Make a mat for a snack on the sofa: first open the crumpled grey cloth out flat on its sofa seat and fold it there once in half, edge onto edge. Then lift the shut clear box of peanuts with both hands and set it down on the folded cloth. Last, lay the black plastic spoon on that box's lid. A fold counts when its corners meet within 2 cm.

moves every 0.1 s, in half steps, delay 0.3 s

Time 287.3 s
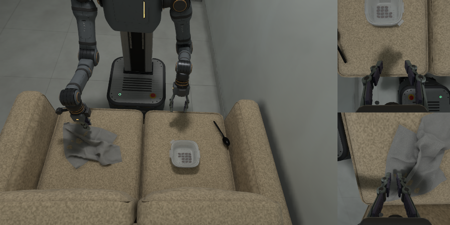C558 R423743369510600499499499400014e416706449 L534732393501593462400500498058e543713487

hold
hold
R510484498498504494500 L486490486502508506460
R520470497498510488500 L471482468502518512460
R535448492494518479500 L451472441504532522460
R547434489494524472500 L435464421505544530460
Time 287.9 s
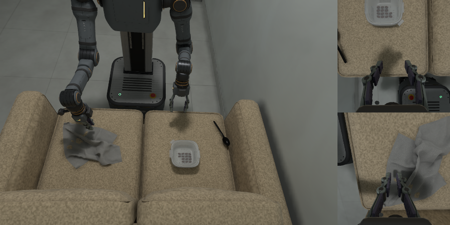C558 R425743369514599500499500400014e416706448 L534732393501593463400500498058e543713487

R555424487493528469500 L422458409506552534470
R559418487494530466500 L414454403505556538500
R559416487494530466500 L408454404506556540500
R559416487494530466500 L406454404506558540500
R557418486494530466500 L401456408506558540500
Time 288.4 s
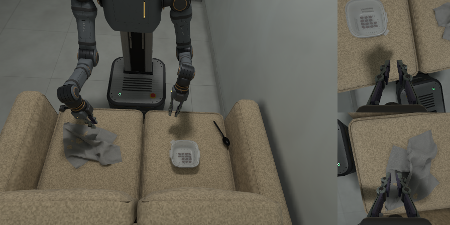C558 R431735367525597494488497401014e416706447 L526728382482593467402487517012e542712473

R555420487494528466500 L400458411504558539500
R547432489494524472500 L393460411493554528500
R538446493496518476500 L389462410480552516500
R524464496 L383464412467548503500
L380468414458546496500
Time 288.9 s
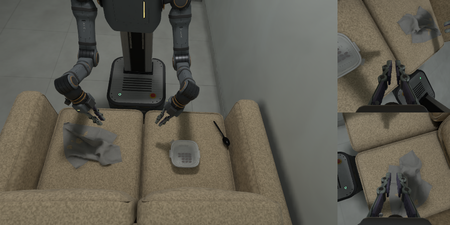C558 R442720364543589484468498405014e417705446 L509720365450585485421463549009e535704448

R504490501499502496500 L375472418452546492500
L373476420452544490500
L375478424452542490500
L379482431454540491500
L397486444461534493500
